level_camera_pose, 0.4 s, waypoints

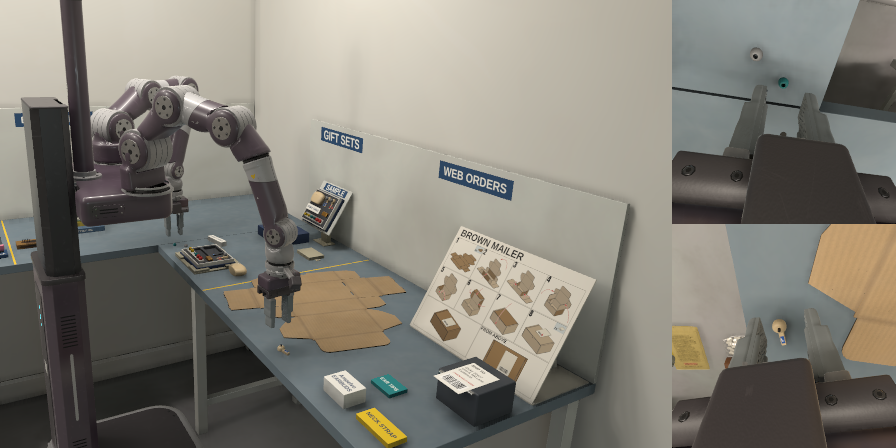R -114 673 1371, -1 100 1, 77 1 64, 38. L -545 688 2065, 0 100 0, -86 0 -52, 32. Base. Camera 742, 1 29 96, 100 -4 0
R471668593499600501577501564038 L364672766500600500414500448032 B500500500

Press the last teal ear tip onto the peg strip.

R475671584499600500577501564038 L364672766500600501414500448032
